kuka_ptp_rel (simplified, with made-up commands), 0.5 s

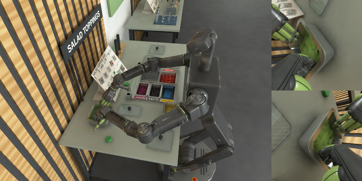R joints 73 3 -77 51 60 -52 -47, 670 22 910, 51 -30 -81, 15 95 -26, 84, tips 15 0 124, 21 99 125, 4 99 125, -12 96 122, -28 96 107. L joints 73 38 -79 67 81 -49 -68, 664 250 912, 49 33 -81, -18 95 27, 84, tips 15 0 125, 21 -99 125, 4 -98 125, -13 -95 121, -27 -92 108. Torso joints 448. Base. Camera 155 1006 2019, 20 -70 -68, -97 -23 -5

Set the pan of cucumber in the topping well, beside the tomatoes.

R: PTP_REL {A1 0.54, A2 0.84, A3 0.32, A4 1.53, A5 0.05, A6 -1.03, A7 0.46}
R: GRIP(71.8)
R: SET_thumb({thumb_x 0.3, thumb_y -1.1, thumb_z 0.1})
R: SET_index({index_x -0.1, index_y -7.4, index_z 1.3})
R: SET_middle({middle_x -0.1, middle_y -5.9, middle_z 0.5})
R: SET_ring({ring_x -0.1, ring_y -1.3, ring_z -0.1})
L: PTP_REL {A1 0.64, A2 0.54, A3 0.37, A4 0.60, A5 0.22, A6 -0.94, A7 0.02}
L: GRIP(70.3)
L: SET_index({index_x 0.7, index_y 5.4, index_z 0.8})
L: SET_middle({middle_x -0.2, middle_y 4.9, middle_z 0.1})
